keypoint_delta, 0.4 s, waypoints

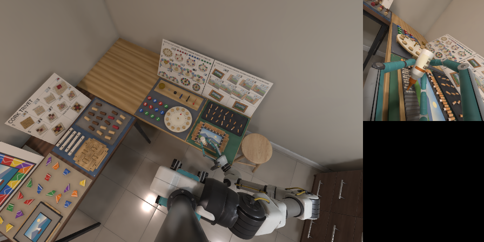R 158 1107 283, -55 10 83, 81 -17 56, 37, tips 0 -28 199, 20 12 199, -20 12 199. Camera 1179, 0 93 36, 100 0 0

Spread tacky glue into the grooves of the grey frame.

R507499498514500508488504490t500507498i499496499m500496499
